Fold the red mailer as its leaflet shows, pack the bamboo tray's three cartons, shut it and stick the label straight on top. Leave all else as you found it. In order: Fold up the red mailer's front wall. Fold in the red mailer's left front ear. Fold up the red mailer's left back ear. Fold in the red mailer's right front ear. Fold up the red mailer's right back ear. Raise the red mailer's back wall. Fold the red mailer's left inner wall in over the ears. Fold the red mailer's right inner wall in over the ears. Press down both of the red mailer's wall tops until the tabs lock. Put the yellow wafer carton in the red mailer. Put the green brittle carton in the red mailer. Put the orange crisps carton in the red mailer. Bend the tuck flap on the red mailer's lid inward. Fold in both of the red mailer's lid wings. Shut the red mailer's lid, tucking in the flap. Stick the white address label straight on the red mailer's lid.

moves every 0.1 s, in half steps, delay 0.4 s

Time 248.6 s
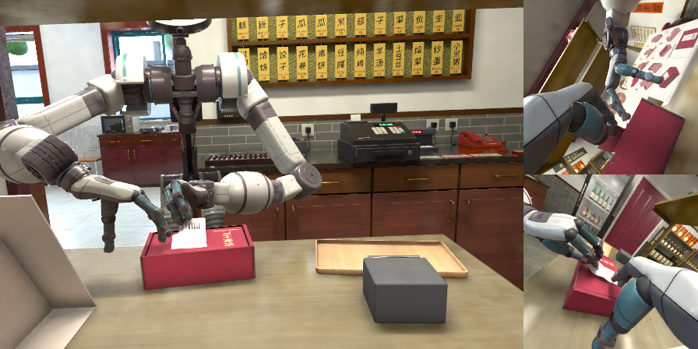C511 R432571448525597497596475486119t521486652i530630654m506628655e311521528 L455566468529536411540580546000t521447652i530434654m506435652e539575602

R516524503
R506526501
R502522500
R500518500
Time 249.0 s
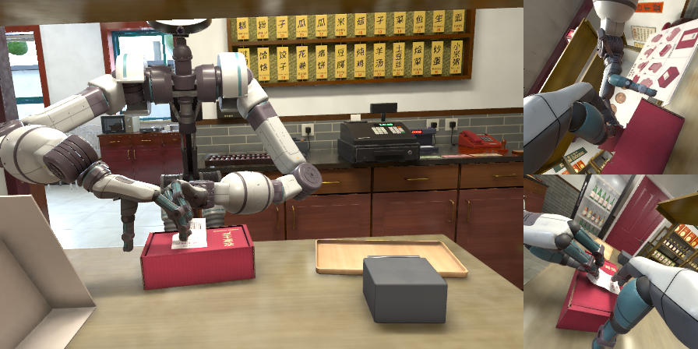C511 R441572450524597497596476486119t521486652i530630654m506630655e317522524 L455566468529536411540580546000t521447652i530434654m506435652e539575602

R500518500
hold
Rm500497501
hold
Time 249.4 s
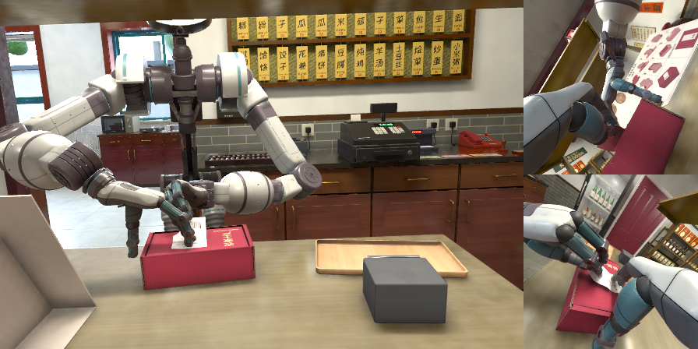C511 R443576450525597496596475486119t521486652i530630654m506632654e319524525 L455566468529536411540580546000t521447652i530434654m506435653e539575602

hold
Rm499496502 L498494498t503494498i500506498m500501499
R500512500 L497488495t500501500i500501500m500501500
L495486493i500499500m500499500
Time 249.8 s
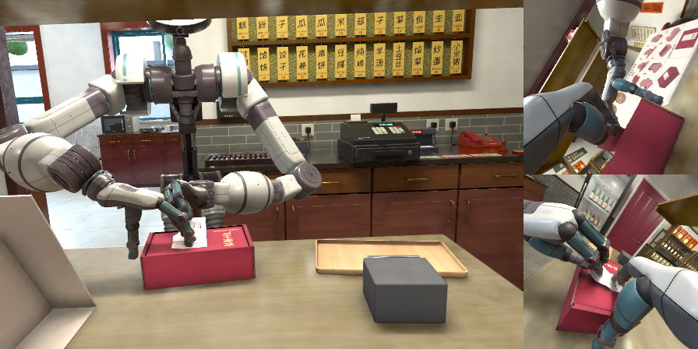C511 R443576450527596495595473486119t521486652i530630654m506632654e318525525 L455566468529536411540580546000t521447652i530434654m506435653e539575602

L495488495
Rm499496502 L495490495t501500500i500498500m500498500
Rm499495502 L497490495i500498500m500498500e502496488
L497492495t502503499i500494500m500495500
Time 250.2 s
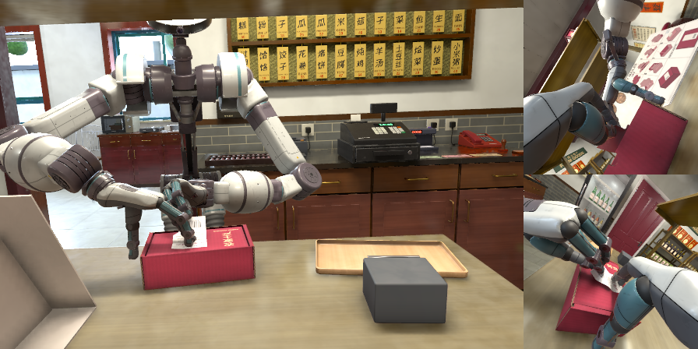C511 R443576450527596495595473486119t521486652i530630654m506632654e318525525 L454564467529536412540579546000t521449653i530434654m506435653e539575601

L497496495t502508499i500491500m500490501
Rm500495501 L496498497t502514499i500488501m500487502
Lt502515499i500490501m500489502
Rm500494501 Lt501513500
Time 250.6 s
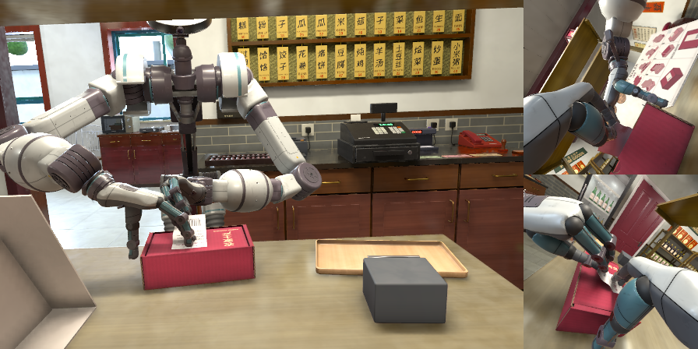C511 R443576450527596495595472486119t521486652i530630654m506631655e318525525 L454562466529536412540580546000t520453653i530432654m506433653e539575599

Lt500509500i500497500
hold
Lt498503500m499499500
Rm500493502 Lt497501501
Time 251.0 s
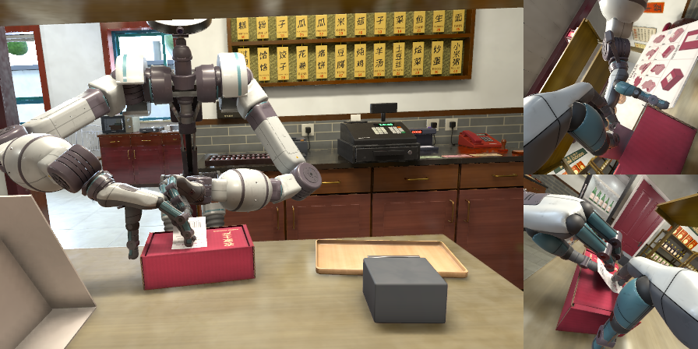C511 R443576450527596495595472486119t521486652i530630654m506632654e318526525 L453562466529536411540580546026t523467652i530420655m506420654e538574599

L502502500t496500501
L503504507t496499501
L501506516t496499501
L497504526t497498500
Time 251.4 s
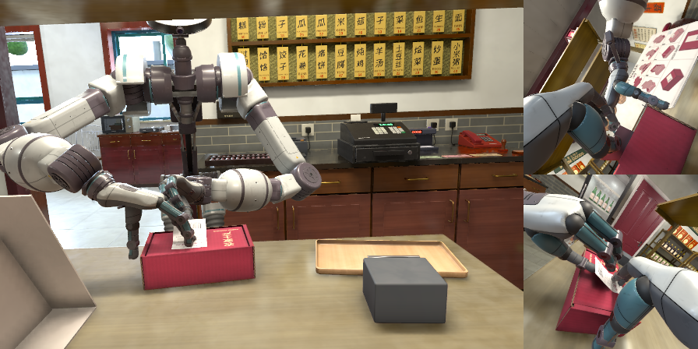C511 R443576450527596495595473486119t521486652i530630654m506631654e318526525 L453562466529536411540580546033t524471652i530418654m506418655e538574598

Rm499492501 L494498531t498496500
L494492531
Rm499492501 L496488528t499496500e508498510
Rm500491501 L506484522t500497500e515492507
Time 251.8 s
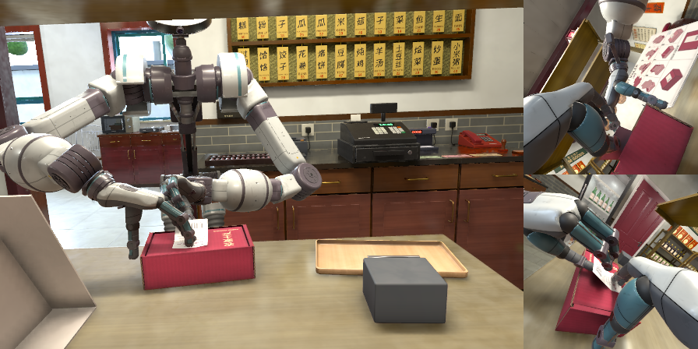C511 R444576450527596495595473486119t521486652i530630654m506632654e318526525 L453562468529536411540580546033t521471653i530418654m505418655e539575600

L519476516t501497500e523488507
Rm500490502 L534466513e532482511
L539466510t501499499e535478509
L525478505t501500499
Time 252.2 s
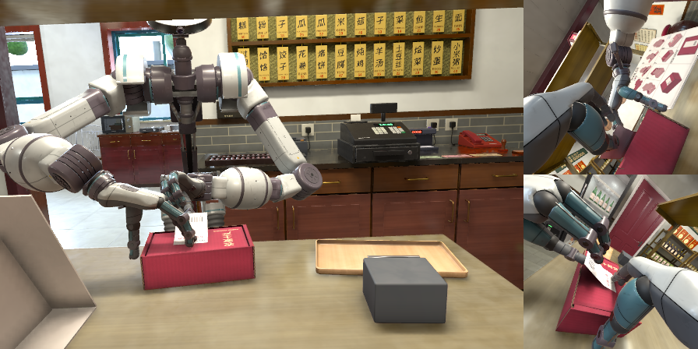C511 R444576450527596495595473486119t521486652i530630653m505632654e319526525 L452560475529536411540580546029t519467654i530418654m505418655e540576603

Rm500490502
Rm500490502 Lt501501500
Lt501501500
Rm500489502 L500500498
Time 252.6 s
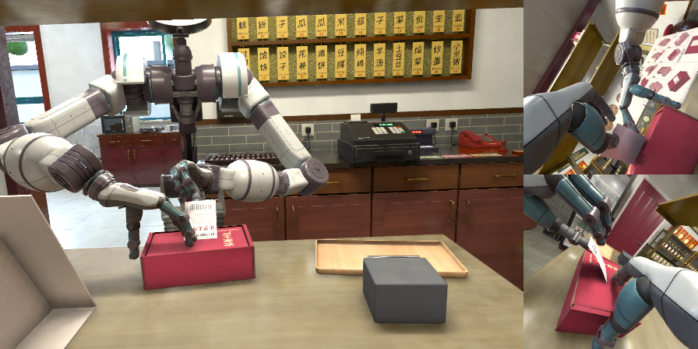C511 R444576450527596495595473486119t521486652i530630654m506632654e319525525 L459554478529536411540580546026t520465653i530418654m505418655e546572605

hold
Lt501501501
Rm500488501
hold
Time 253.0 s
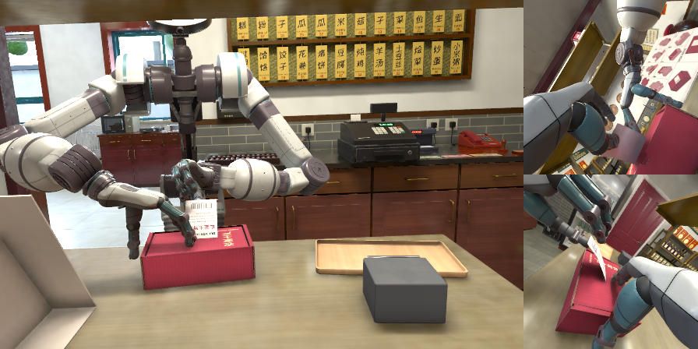C511 R444576450527596495595473486119t521486652i530630654m506632654e319525525 L459554478529536411540580546027t521466653i530418654m505418655e547571605

hold
hold
R490496498m500488502e497482493 L495506493
R484480499e491474492 L492510488500498500500t499500500
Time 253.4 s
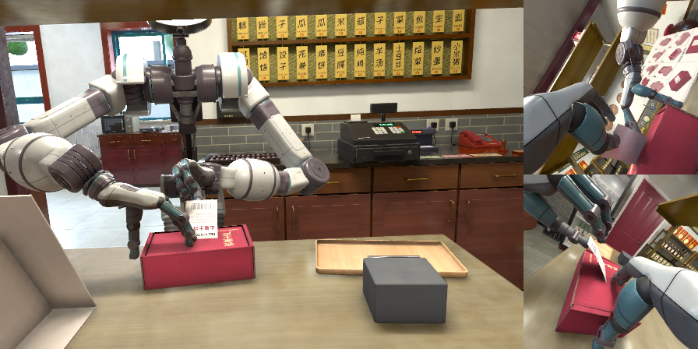C511 R444576450527596495595473486119t521486652i530630654m506631654e319525525 L459553478529536411540580546028t522467654i530418654m505418655e547571605

R482466496 L490510488
R488462500m500504500 L490508490500498500500
R494472499m500509499 L492508490500498500500
Rm500510499 L494510491t500499499
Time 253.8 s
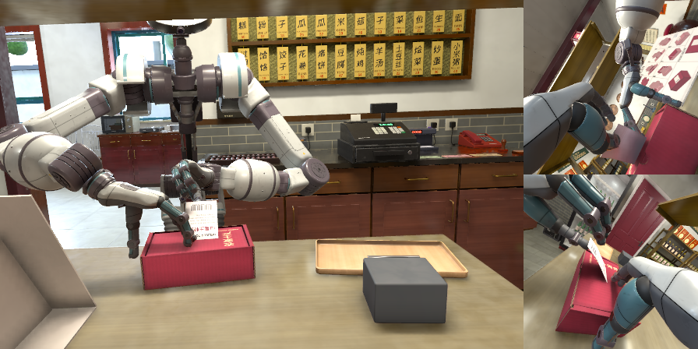C511 R444576450526596496595473486119t521486652i530630654m505628654e318525525 L459554477529536411540580546028t522467654i530418654m505418655e547572605

R500502500m500506499 L497508493
hold
hold
hold
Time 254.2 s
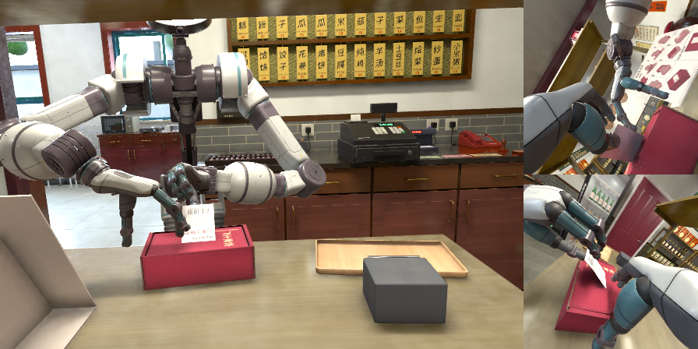C511 R441569450524597496596475486119t521486652i530630654m506626655e316520524 L457556475531536412539580546028t521467654i530418654m505418655e543573603

hold
hold
L500502500t499501501
hold
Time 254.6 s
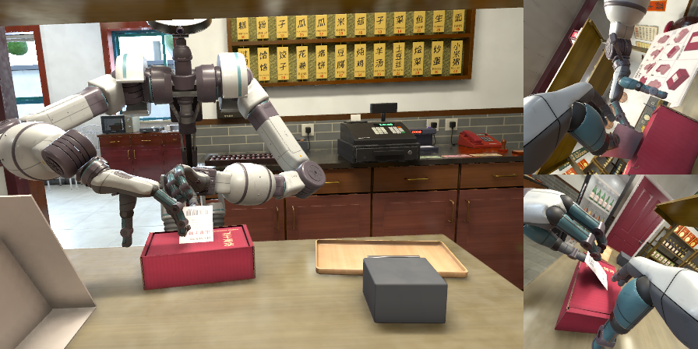C511 R441569450524597497596475486119t521486652i530630654m506630655e316520524 L457557474531536412539580546027t522466653i530418654m505418655e543574603

hold
hold
hold
L495508493500498500500
L491512486500496500500t500499500
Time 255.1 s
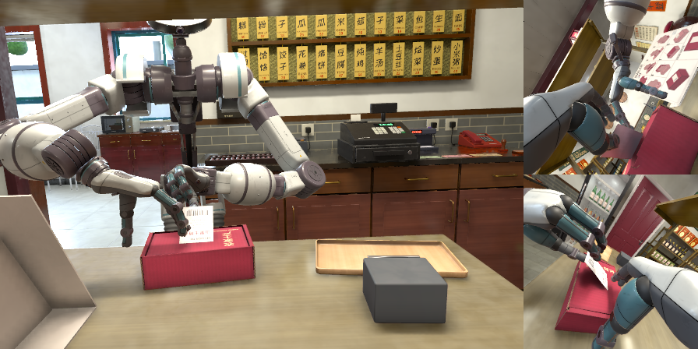C511 R441569450524597497596475486119t521486652i530630654m506630655e316520524 L457557474531536412539580546028t521467653i530418654m505418655e543574603

L489516483
L491514482500498500500t501499499
L491514482500498500500
L489514483500496500500
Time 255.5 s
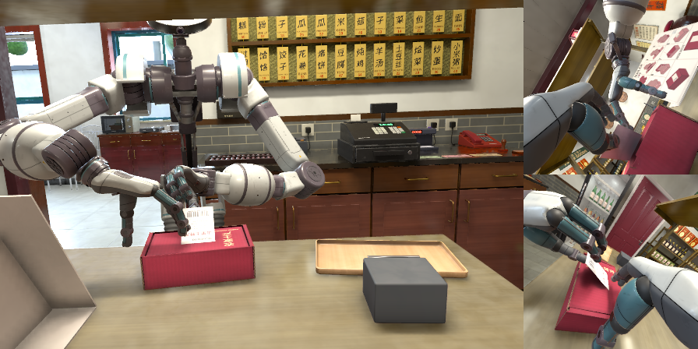C511 R441569450524597497596475486119t521486652i530630654m506630655e316520524 L456558473531536412539580547028t521467654i530418654m505418655e542574603

L489514483e482504486
L491514484502498500500t500501500e487502485
L494508489e492500490
hold
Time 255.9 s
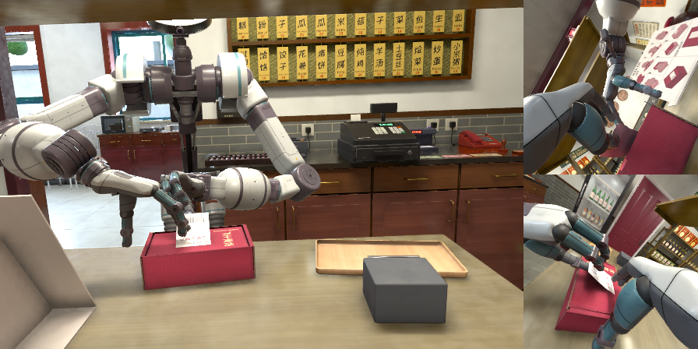C511 R441569450524597497596475486119t521486652i530630654m506630655e316520524 L454560469533536413538580547027t521466653i530418654m505418655e538576601

hold
Lt500500501
hold
R502504500
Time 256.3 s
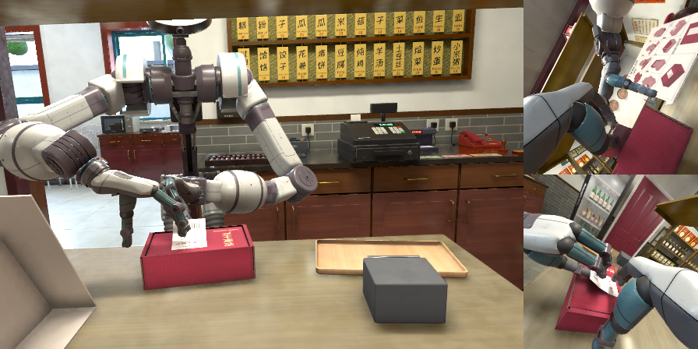C511 R441569450524597497596475486119t521486652i530630654m506630655e316520524 L453563466534537414537579549028t521466653i530418654m505418655e534577598

R510518500
R516532501
R514536503 L502502498
R506530501
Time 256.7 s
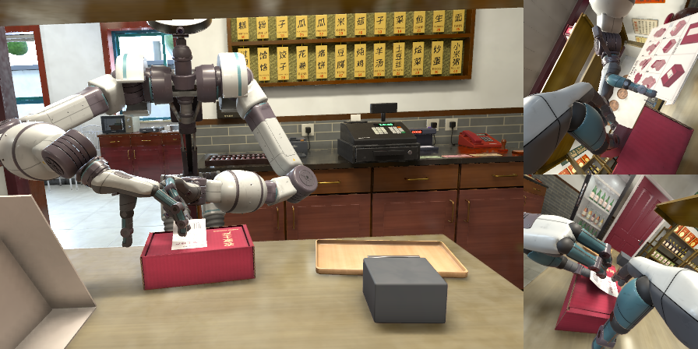C511 R441569450524597497596475486119t521486652i530630654m506630655e316520524 L453563467534537414537579549028t521467654i530418654m505418655e534577598

R502522500 L500500498
R500518502
R500516502 Lt500500499
R500514500
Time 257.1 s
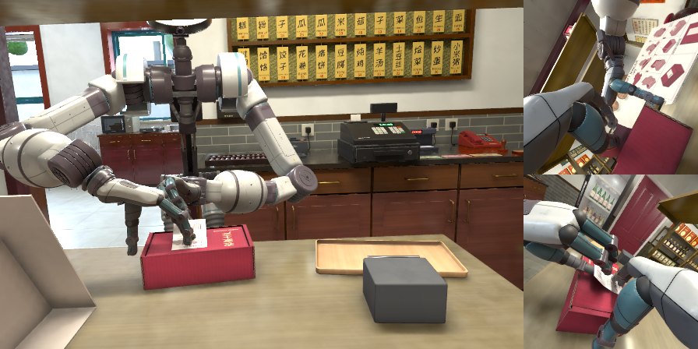C511 R443575450524597497596475486119t521486652i530630654m506630655e318523524 L453563466534537414537579549028t521466654i530418654m505418655e534577598

Rm501496501
hold
R500504500m500495501 Lt500499500
R500496500m500495502
